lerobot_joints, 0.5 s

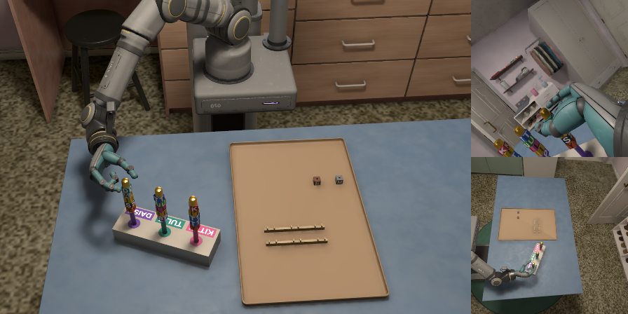R joints 48 48 7 85 -70 -61 130, 603 -247 1015, 65 76 -4, 76 -65 0, 20, tips 13 17 105, 12 62 105, 6 37 62. Torso joints 514. Base. Camera 1371 -81 1852, -70 5 -71, 8 100 0
{"j1.pos": 48.1, "j2.pos": 47.5, "j3.pos": 6.7, "j4.pos": 85.1, "j5.pos": -69.6, "j6.pos": -61.1, "j7.pos": 129.9, "grip.pos": 25, "thumb_x.pos": 12.6, "thumb_y.pos": 16.8, "thumb_z.pos": 104.7, "index_x.pos": 12.4, "index_y.pos": 61.7, "index_z.pos": 105.4, "middle_x.pos": 5.7, "middle_y.pos": 36.6, "middle_z.pos": 61.7, "t1.pos": 514.2, "forward.pos": 0.0, "left.pos": 0.0, "turn_left.pos": 0.0}

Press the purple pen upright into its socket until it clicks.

{"j1.pos": 44.6, "j2.pos": 38.3, "j3.pos": 2.3, "j4.pos": 84.9, "j5.pos": -79.2, "j6.pos": -53.8, "j7.pos": 131.5, "grip.pos": 25, "thumb_x.pos": 12.7, "thumb_y.pos": 15.9, "thumb_z.pos": 104.7, "index_x.pos": 12.4, "index_y.pos": 61.5, "index_z.pos": 105.4, "middle_x.pos": 5.7, "middle_y.pos": 36.7, "middle_z.pos": 61.9, "t1.pos": 514.2, "forward.pos": 0.0, "left.pos": 0.0, "turn_left.pos": 0.0}
